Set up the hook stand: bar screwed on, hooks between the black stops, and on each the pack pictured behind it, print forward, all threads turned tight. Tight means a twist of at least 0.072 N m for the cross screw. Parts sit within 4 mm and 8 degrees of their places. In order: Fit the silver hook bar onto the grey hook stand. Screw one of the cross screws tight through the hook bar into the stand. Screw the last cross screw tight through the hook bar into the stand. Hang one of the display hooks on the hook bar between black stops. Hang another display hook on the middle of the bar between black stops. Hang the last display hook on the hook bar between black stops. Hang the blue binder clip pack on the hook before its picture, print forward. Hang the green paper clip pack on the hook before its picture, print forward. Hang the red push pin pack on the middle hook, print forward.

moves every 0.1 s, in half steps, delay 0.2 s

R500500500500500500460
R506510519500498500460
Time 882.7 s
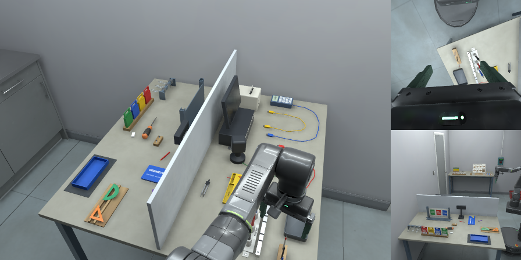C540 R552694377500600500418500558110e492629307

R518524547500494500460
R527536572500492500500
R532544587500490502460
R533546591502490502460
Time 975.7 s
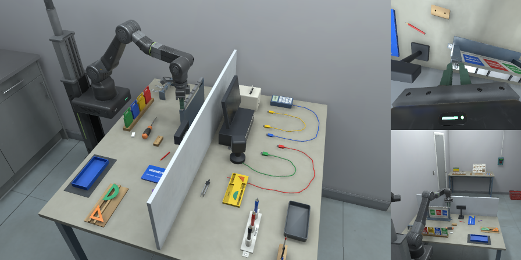C540 R473740586499600500482500598015e406660647

R500500502500392500500
R500500502500390500500
R498498502498390500500
R498498502498390500500
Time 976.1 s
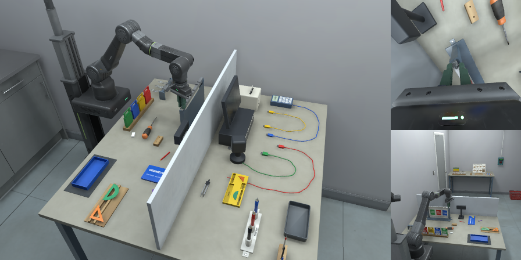C540 R473740586500600500415500553015e406660647

R498498502500390500500
R498498500500392500500
R498498500500392498500
R498498502500416500500
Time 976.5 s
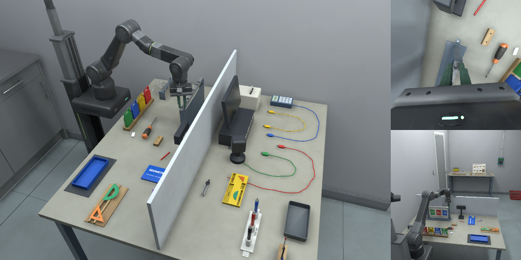C540 R473740586500600500404499472015e406660647

R498498502500460500500
hold
hold
R498498502500500500500
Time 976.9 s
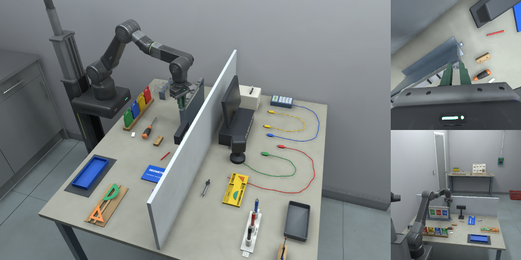C540 R473740586500600500428500431015e406660647

hold
hold
R500498502500500500485
hold
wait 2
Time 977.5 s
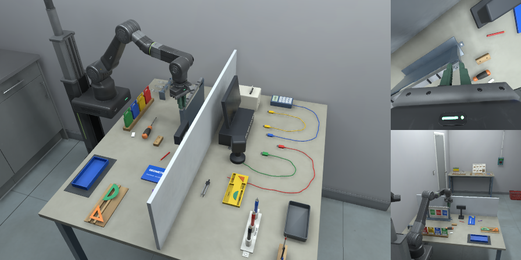C540 R473740586500600500428500430015e406660647

hold
hold
R498498502500526500500
R498498502500570500500
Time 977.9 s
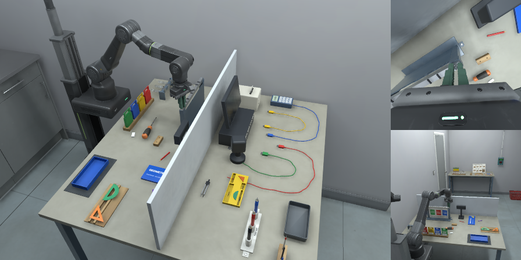C540 R473740586500600500428500430008e406660647

R498498502500598500500
R498498502500606500500
R498498502500610500500
R498498502500610500500
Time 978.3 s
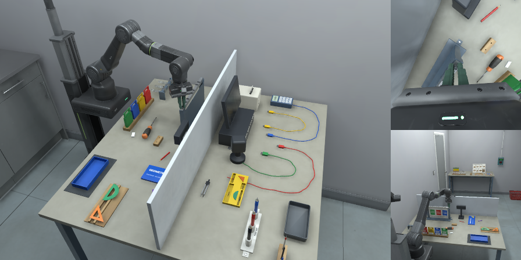C540 R473740586500600500401500488008e406660647

R500498502500608500500
R500498502500608500500
R502498502500610500500
R502498502500610500500
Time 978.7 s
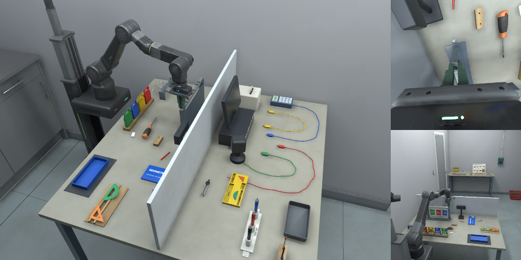C540 R472740586500600500424500565008e406660647

R502498502498610500500
R502498500498610500500
R504498500500608498500
R504498500500608498500
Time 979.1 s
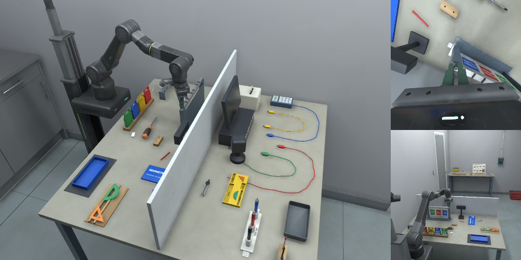C540 R472740587499600500498500600008e406660647

R504498498498610498500
R502498498498610498500
R502498498498610498500
R502498496498610500500
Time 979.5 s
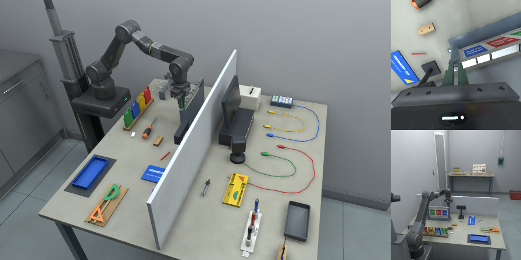C540 R472740587499600501572500569008e406660647

R502498496498608500500
R502498496498608500500
R500498496496610498500
R500498496496610500500
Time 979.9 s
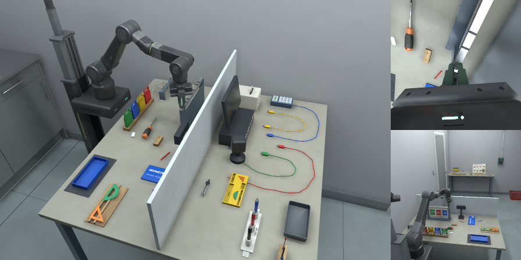C540 R473740587499600501600501493008e406660647

R498498496498610500500
R498498496498610500500
R498498496498610500500
R498498498498610500500
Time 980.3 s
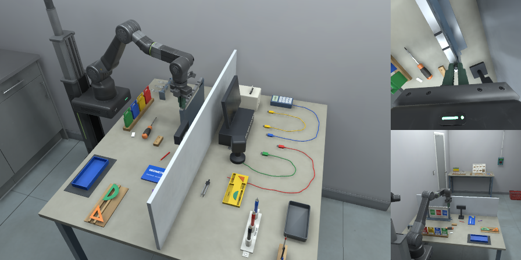C540 R473740587500600501562501421008e406660647

R496498498498610500500
R496498498498608500500
R496498498498584500510
R496498500500540500507
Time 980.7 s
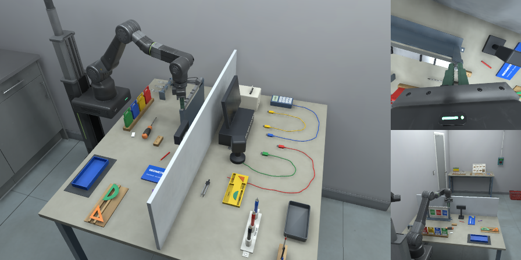C540 R473740586500600500484500401008e406660647

R496498500500510500500
hold
R498498502498474500500
R500498502500430500500
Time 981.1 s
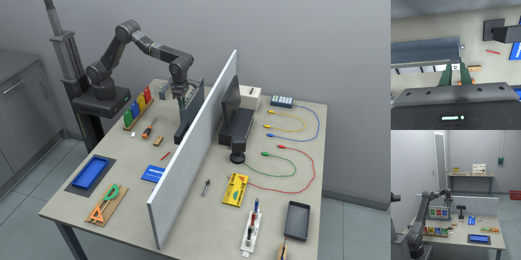C540 R473740586500600500466500406015e406660647

R500498502500400500500
R498498502500392500500
R498498502500392500500
R498498502500390500500
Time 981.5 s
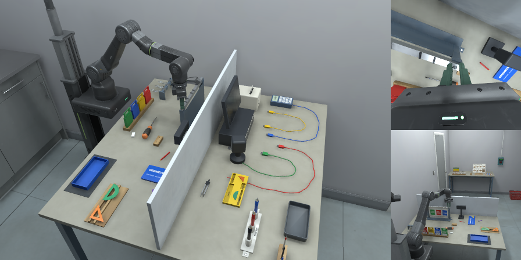C540 R473740586500600500531500405015e406660647

R498498502500390500500
R498498502500390500500
R498498502500390500500
R498498502500392500500
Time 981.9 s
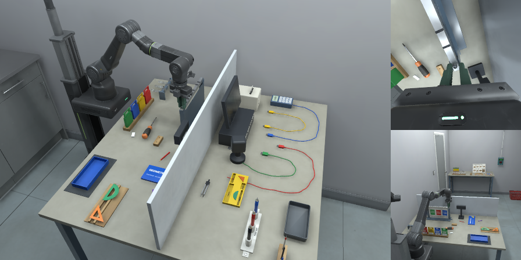C540 R473740586500600500591500459015e406660647

R498498502500392500500
R498498502500390500500
R498498502500390500500
R498498502500390500500
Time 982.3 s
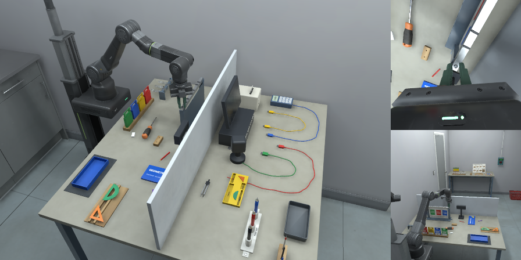C540 R473740586500600500592500539015e406660647

R498500502500390500500
R500500502500392500500
R500498502500392500500
R498498502500390500500
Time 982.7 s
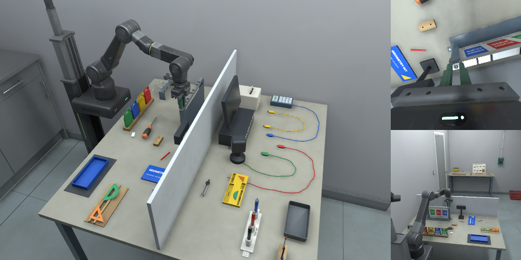C540 R473740586500600500533500594015e406660647

R498498502500390500500
R498498500500390500500
R498498500500390500500
R498498502500392500500
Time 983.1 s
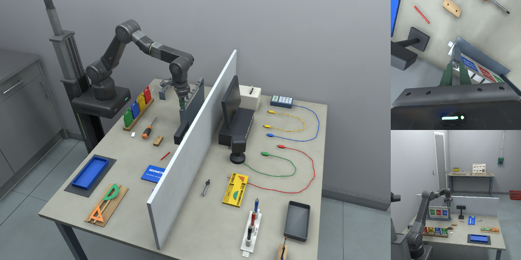C540 R473740586500600500452500588015e406660647

R498498502500392500500
R498498502500390500500
R498498502500390500500
R500498502500390498500
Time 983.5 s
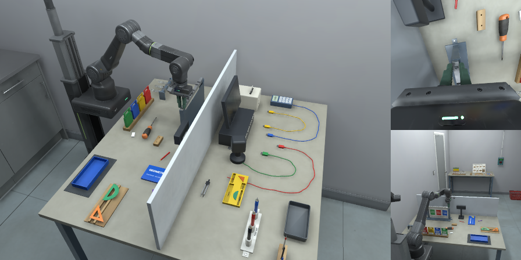C540 R473740586499600500403499523015e406660647

R500498502500390498500
R498498502500392500500
R498498502500416500500
R498498502500460500500
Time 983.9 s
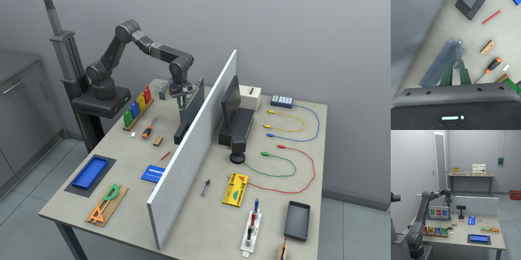C540 R473740586500600500417500444015e406660647

R498498502500490500500
hold
hold
R498500502500500500485
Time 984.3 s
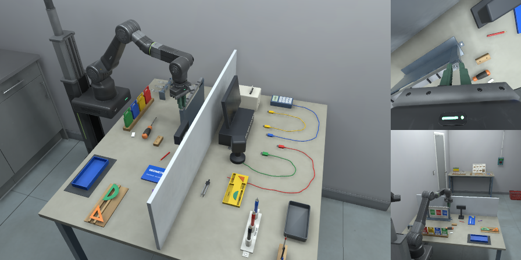C540 R473740586500600500429500430015e406660647

hold
hold
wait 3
R498498502500526500500
R498498502500570500500
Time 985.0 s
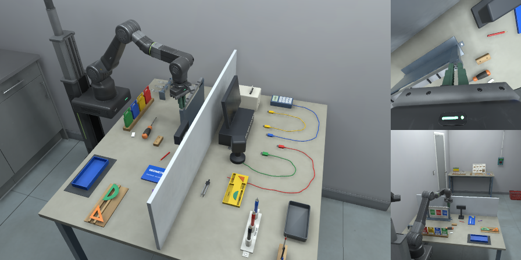C540 R473740586500600500429500430008e406660647

R498498502498598500500
R498498502498608500500
R498498502500610500500
R500498502500610500500
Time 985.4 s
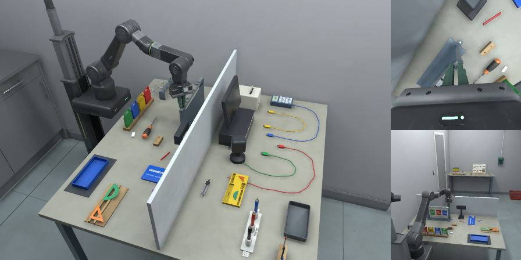C540 R473740586500600500403500478008e406660647

R500498502500610500500
R500498502500610500500
R500498500500610500500
R500498500500608500500
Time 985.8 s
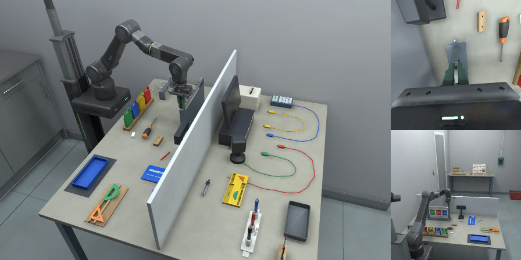C540 R472740586500600500418500557008e406660647

R500498500500608500500
R502498500500610500500
R502498500500610500500
R502498500498610500500
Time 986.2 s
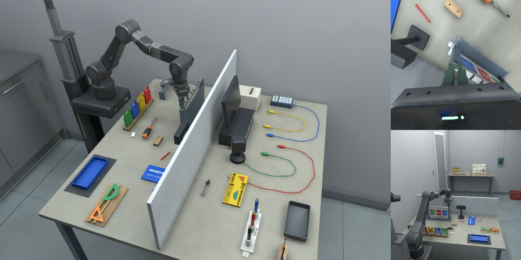C540 R472740587499600500487500599008e406660647

R502498500498610498500
R502498498498610498500
R502498498500610498500
R500498498500610498500
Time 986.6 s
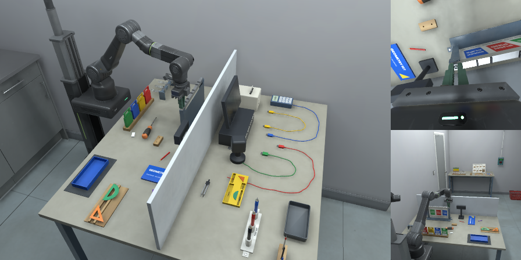C540 R472740587499600500565500576008e406660647

R500498498498610500500
R500498498498610500500
R500498498500610500500
R500498498500610498500
